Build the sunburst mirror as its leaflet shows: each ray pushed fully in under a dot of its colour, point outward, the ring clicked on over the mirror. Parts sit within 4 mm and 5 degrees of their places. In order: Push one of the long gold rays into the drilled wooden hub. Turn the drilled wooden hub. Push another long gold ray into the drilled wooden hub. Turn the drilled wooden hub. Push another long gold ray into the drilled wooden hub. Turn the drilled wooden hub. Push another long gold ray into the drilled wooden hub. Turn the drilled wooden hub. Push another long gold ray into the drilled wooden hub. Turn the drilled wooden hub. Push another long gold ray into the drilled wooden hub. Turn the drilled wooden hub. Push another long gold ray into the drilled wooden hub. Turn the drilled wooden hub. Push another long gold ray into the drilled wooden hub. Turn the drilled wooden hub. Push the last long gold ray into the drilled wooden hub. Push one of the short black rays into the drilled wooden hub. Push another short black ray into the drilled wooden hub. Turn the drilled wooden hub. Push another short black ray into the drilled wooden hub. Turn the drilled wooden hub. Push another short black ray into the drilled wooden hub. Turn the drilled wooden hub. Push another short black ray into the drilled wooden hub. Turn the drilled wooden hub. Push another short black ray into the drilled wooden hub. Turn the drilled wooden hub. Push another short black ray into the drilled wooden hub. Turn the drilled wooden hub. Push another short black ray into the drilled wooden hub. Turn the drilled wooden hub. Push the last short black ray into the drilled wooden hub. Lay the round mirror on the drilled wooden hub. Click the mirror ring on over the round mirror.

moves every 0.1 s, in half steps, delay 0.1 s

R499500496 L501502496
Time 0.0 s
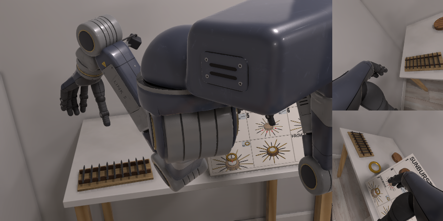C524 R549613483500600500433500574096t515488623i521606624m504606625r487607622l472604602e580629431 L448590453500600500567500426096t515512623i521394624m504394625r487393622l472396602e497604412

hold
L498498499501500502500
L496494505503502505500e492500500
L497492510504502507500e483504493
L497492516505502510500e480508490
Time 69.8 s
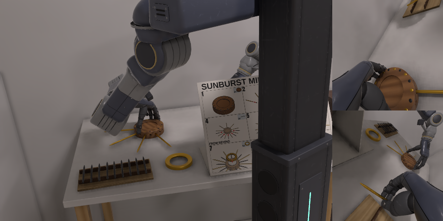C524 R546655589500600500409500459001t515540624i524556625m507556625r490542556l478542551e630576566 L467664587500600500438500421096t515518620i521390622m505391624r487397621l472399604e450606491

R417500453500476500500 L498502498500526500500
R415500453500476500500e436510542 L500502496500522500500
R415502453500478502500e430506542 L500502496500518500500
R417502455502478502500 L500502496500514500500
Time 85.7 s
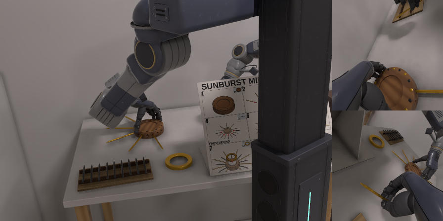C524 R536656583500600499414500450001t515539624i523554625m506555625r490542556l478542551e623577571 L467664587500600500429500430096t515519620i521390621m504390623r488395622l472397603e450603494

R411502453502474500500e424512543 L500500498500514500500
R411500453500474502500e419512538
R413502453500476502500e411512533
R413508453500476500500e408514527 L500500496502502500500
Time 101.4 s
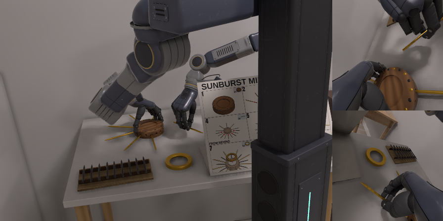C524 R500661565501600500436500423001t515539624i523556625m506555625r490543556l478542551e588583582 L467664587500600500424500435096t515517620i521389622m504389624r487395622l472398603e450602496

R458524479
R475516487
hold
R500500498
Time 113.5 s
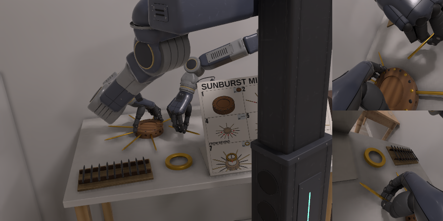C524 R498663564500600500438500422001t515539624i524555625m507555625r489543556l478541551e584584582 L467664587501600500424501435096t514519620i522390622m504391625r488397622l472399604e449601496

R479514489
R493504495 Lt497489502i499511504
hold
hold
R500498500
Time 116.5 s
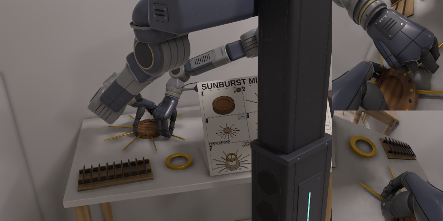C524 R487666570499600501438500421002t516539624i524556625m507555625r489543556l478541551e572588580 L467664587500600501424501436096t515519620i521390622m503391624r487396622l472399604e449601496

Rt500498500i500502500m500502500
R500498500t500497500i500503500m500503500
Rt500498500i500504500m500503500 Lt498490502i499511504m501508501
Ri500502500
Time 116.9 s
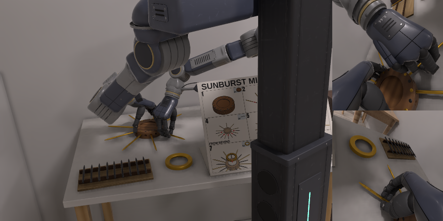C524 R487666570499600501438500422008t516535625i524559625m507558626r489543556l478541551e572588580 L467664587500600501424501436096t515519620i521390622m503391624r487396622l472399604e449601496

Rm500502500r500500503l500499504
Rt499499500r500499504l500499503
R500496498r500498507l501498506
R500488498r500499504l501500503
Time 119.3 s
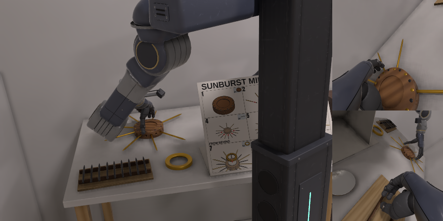C524 R582654599500600500403500476010t515534625i524559625m507560625r490540566l479539559e644575548 L467664587500600500482500402096t515526615i521381616m504381617r487381614l472385594e449609485

R594500536500520500500e510496483 L500500496500498500500i500513508m500512508r500511507l500511508
R588502535500518500500 Lt500494503i500515505m500513504r500511505l500508505
R573504529500512498500 L500500498500498500500t500490504i500504501m500500499r500506502l500501501
R552508519500508498500 Lt501483506i500506502m500500499
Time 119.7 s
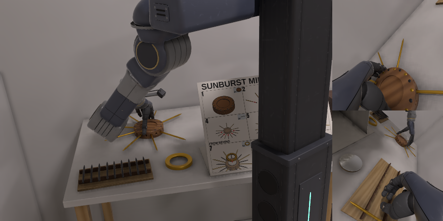C524 R602655607499600500401499488010t515534625i524559625m507560625r490540566l479539559e645576546 L467664587500600500484500401096t514522619i521392623m504392624r488395621l473400604e450609485

R531508510 Lt501473508i500506502m500500499
Li500509503m500503500
R500500500 Li499511503m500505500
Lt501478506m500506501
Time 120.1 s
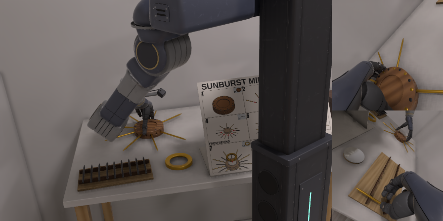C524 R606656609500600500401500490010t515534625i524559625m507560625r490540566l479539559e645577546 L467664587500600499484499401096t514518621i521389622m504389623r488394621l472397603e449609485

Lr500501500
hold
R500500498
R500512498
R498526498e491512509
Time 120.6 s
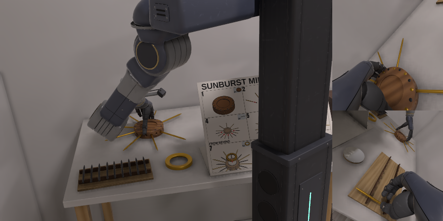C524 R606657609500600500401500490010t515534625i524559625m507560625r490540566l479539559e644577546 L467664587500600499484499401096t515518621i521389621m504390623r488395621l472397603e449609485

R498530498e491512509
R500524498
R500516498
R500510498
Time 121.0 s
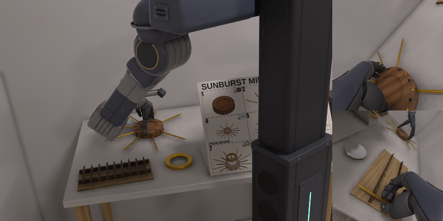C524 R606663609500600500400500490010t515534625i524559625m507560625r490540566l479539559e643580547 L467664587500600499484499401096t515518621i521389621m504390623r487395621l472397603e449609485

hold
hold
Rt500505500i500496500m500495500
Ri500495500 Lt501479506
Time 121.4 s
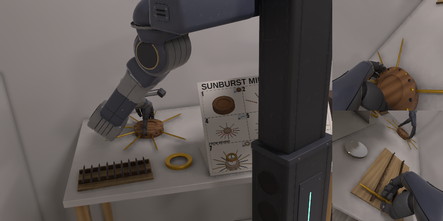C524 R606664609500600500401500490007t515536625i524558625m507558626r490540566l479539559e643580547 L467664587500600499484499401096t515518621i521389621m504390623r487395621l472397603e449609485

Rt500505500m500494500
Rt500501500i500495500
Rt500505498i499498499m499497498
Rt501511496i499496498m499496497r500501498l500500498
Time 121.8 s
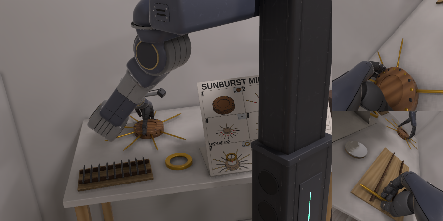C524 R606664609500600500401500490003t515537625i524555626m507555626r490540566l479539559e643580547 L467664587500600499484499401096t515519621i521389621m504390623r487395621l472397603e449609485

Rt501515494i498495497m499494496r500500497
Rl501500497
Rt501513496r500500497
Ri499494498r500500497l501501498
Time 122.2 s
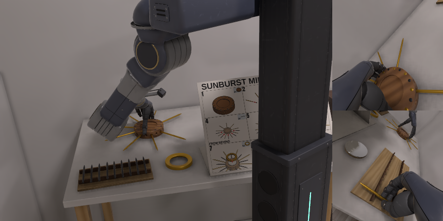C524 R606664609500600500401500490001t515539624i523556625m506555625r490540562l479540556e643580547 L467664587500600499484499401096t515519621i521389622m504390623r487395621l472397603e449609485

Rl500500498 Lt501480506
Rr500500497l500500498
hold
R498494498r500501497l500501498 L498502498502504498500
R498488498 L498502498502508498500
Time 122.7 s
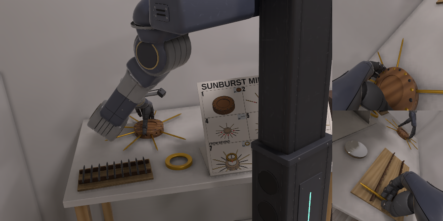C524 R606664609500600500401500490001t515539624i524556625m506555625r490540559l479540554e643580547 L467664587500600499483499402096t515519620i521390622m504390623r487395621l472397603e449609485

R491474495 L500502498502514500500
R473456487500498500500m500494498r500501498l500501498 L500502498502520500500t499480506m501506502
R449456475500492500500e510474499 L499502496502524500500
R422470466500484500500e503480508 L499502496502528498500t496481505
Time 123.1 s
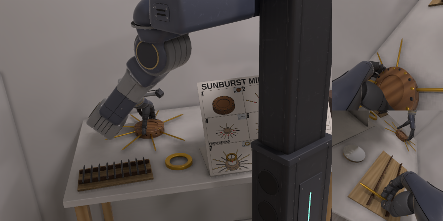C524 R602657607500600500401500489001t515539624i524556625m507555625r490541557l478541552e645576546 L467664587500600499472499404096t517519621i521390621m504390623r488395621l472397603e448607486

R406486460500480500500r500502499e494492517 L498502498502530498500
R404496458500478500500e487500525 L498502498502530500500
R405500458500478502500e482504528 L498502498502532500500
R405502458500480502500e478506533 L500502496502534500500
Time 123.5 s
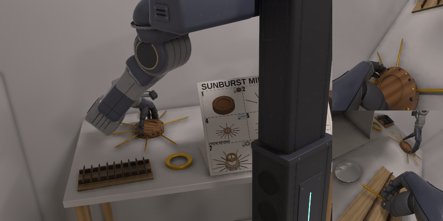C524 R582655599500600500404500473001t515539624i524556625m507555626r490543556l478542551e643575550 L467664587500600499452499412096t515519621i521390621m504390624r488395621l472397603e448605489

R405500458500480500500e473506539 L500502496502532498500
R403500458500480500500e466508544 L500500496500530498500
R403500458500480502500e460508547 L500500498500528500500
R405502458500478502500e454510549 L498502498502526500500
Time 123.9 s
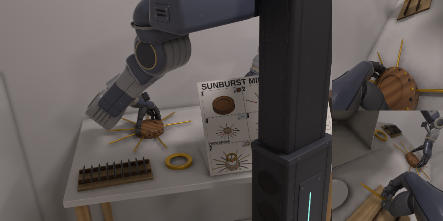C524 R561655590500600500409500459001t515539624i524556625m507555626r490543556l478542551e636576560 L467664587500600499434499425096t515519621i521390622m504390624r488395621l472397603e448602494

R405502458500478500500e445512552 L500502496502522498500
R405500458500480500500e441510551 L500500496500516498500t497481505i501511504
R405498458502480500500e433510550 L500500498500512500500
R405500458502480500500e423512549
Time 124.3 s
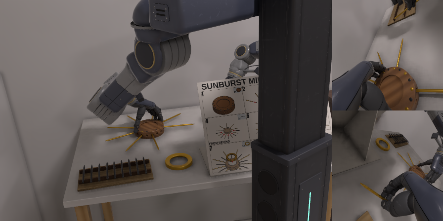C524 R537656581500600500418500443001t515539624i524556625m507555626r490543556l478542551e623578571 L467664587500600500423499436096t515519620i522389622m505390624r488395621l472397603e449600497

R403502458500480502500e418512546
R405502458500480502500e410512541
R406504458500478500500e405514534
R406510458500478500500e400516526 L499502496
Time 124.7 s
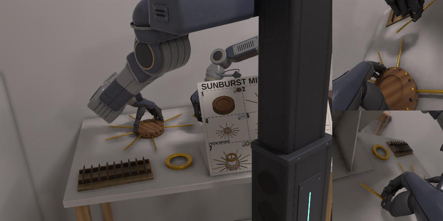C524 R516657572501600499428500430001t515539624i524556625m507555626r490543556l478542551e603581580 L467664587500600500423500436096t514519620i522389622m505390624r488395621l472397603e449600497

R412516459500482502500e403520516
R424522464502484502500e415520505
R441524472502488502500e432520499
R460524479
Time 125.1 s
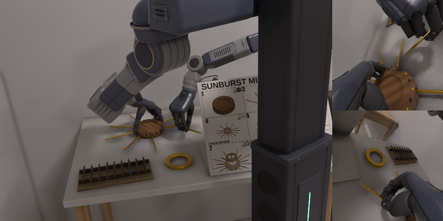C524 R499662564500600500437500422001t515539624i524556625m507555626r490543556l478542551e585585582 L467664587500600500423500436096t514519620i522389622m505390624r487395621l472397603e449600497

R477516489 Lt500482505i499512503
hold
R500500498
hold
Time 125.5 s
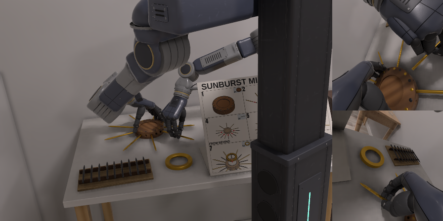C524 R496664563500600500438500422001t515539624i524556625m507555626r490543556l478542551e582586582 L467664587500600500423500436096t514519620i522390622m505390624r487395621l472397603e449600497

Rt501512496m499493497
R500500500
R496502503
R496504503502500502500
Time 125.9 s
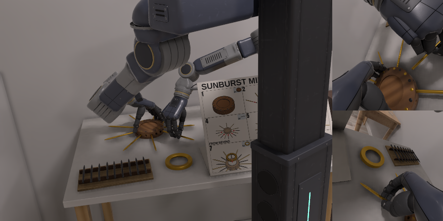C524 R496664563500600500437499422001t515539624i524556625m507555626r490543556l478542551e581586581 L467664587500600500423500436096t514519620i521390621m505390624r487395621l472397603e449600497

R496506501
R496506501 Lt501482505i499511504m499507501
R496504501502500500500
R496502501
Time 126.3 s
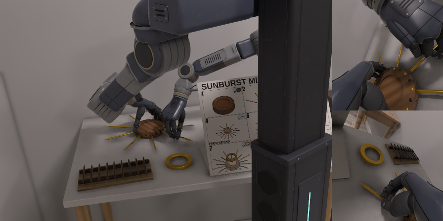C524 R495665564499600500437500422001t515539624i524556625m507555626r490543556l478542551e581587581 L467664587500600500423500436096t514519620i521389622m504390624r487395621l472397603e449600497

R494502503
R491500505
R491498505
R491498505
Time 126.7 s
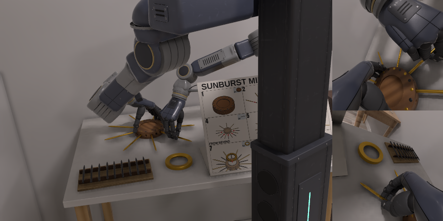C524 R493666566499600501438500422001t515539624i524556625m507555626r490543556l478542551e579588581 L467664587500600500423500436096t515519620i521389622m504390624r487395621l472397603e449600497

R491498505
R491500505
R491500505
R491498505
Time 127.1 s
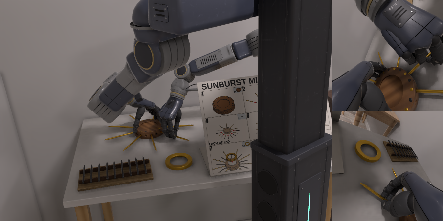C524 R491666567499600501438500422001t515539624i524556625m507555626r490543556l478542551e577588581 L467664587500600500423500436096t515519620i521389622m504390624r487395621l472397603e449600497

R491498507
R493498507
R493500505
R491500505
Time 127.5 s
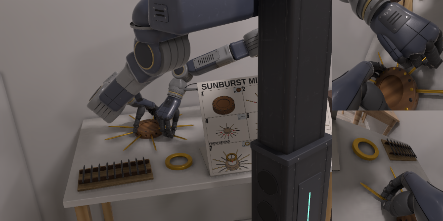C524 R489666569499600501438500422001t515539624i524555625m507555626r490543556l478542551e575588580 L467664587500600500423500436096t515519621i521389622m504390624r487395621l472397603e449600497

R494498503
R496498501
hold
hold
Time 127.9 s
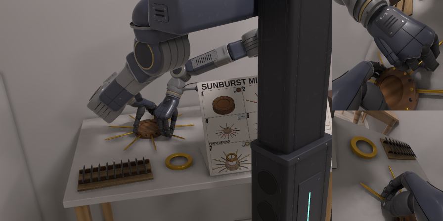C524 R488666570499600501438500422001t515539624i524556625m507555626r490543556l478542551e573588580 L467664587500600500423500436096t515519621i521389622m504390624r487395621l472397603e449600497

Rt501510496i499495498 L500500498t501485505i499510503m500506501
Rt500504499i500498500m500497499 L500498498t500494502i500504501m500502500
R502492498t500499500i500501500m500501500e498490504 L499492496t500501500i500499500m500499500r500499500
R502480498t500498500i500502500m500502500 L499482496t500501499i500497499m500498499r500498500l500498499
R500454498t500497500i500504500m500503500 L500456498t500503498i500497498m500497498r500496499l500497498
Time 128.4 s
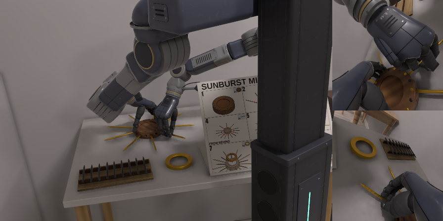C524 R488664570499600501438500422004t515537625i524557625m507556626r490543556l478542551e574586581 L467662587500600500423500436096t515519620i521388621m504389623r487394621l472397603e448600496

R500430498t500497500m500504500 L502430498t500505497i500496497m500496497r500495498l500496497
R502408498i500502500m500503500r500499502l500499501e510452519 L502408498t500507495i500492494m500491494r500489493l500488491e472472499
R502394498r500498506l501498505e509442521 L500398496t500506496e469464502
R500390498498500498500r500498504l500498504e506442519 L500392498t498503497i500496497r500491494e475462507
